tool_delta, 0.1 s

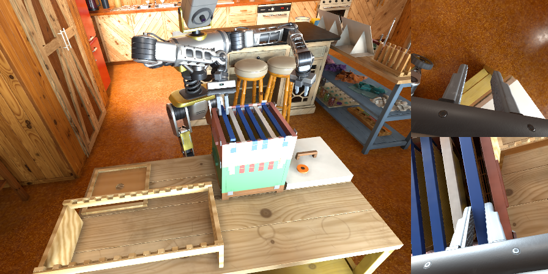R 52 492 787, 7 83 -55, -99 0 -13, 18. L 481 575 1091, 24 94 25, 74 -1 -67, 36. Base. Camera 821, -2 62 79, 100 4 0

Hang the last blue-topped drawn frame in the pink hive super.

R499499501500501500483 L500500500 B500500500
